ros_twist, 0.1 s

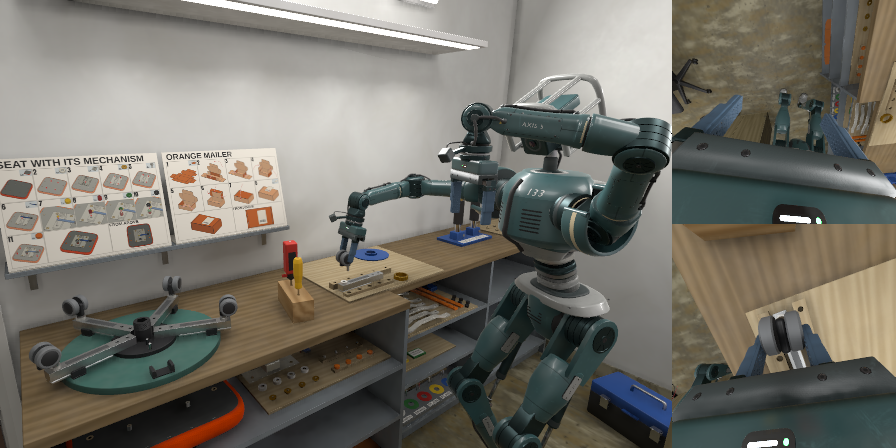R 546 -353 918, 23 6 -97, 27 -96 0, 47. L 431 213 1202, 0 0 -100, 0 -100 0, 110. Base. Camera 964 1003 1408, -26 -93 -25, -96 27 1

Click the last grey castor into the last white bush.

right_twist: {linear: {x: 0.028, y: 0.022, z: -0.084}, angular: {x: 0.00, y: 0.04, z: 0.25}}
right_gripper: {position: 0.038}
left_twist: {linear: {x: 0.000, y: 0.000, z: 0.000}, angular: {x: 0.00, y: 0.00, z: 0.00}}
left_gripper: {position: 0.110}
cmd_vel: {linear: {x: 0.000, y: 0.000}, angular: {z: 0.00}}
